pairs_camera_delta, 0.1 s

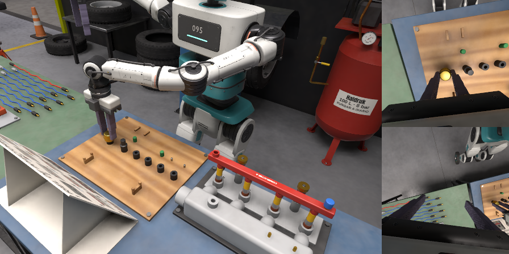R -453 -418 1112, -3 80 59, 54 51 -67, 128. L -301 24 970, -3 80 59, 82 36 -44, 37. Base. Camera 651, 4 -80 -60

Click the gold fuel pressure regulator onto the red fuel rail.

L: position x=+3 y=-18 z=-15 grip=-37
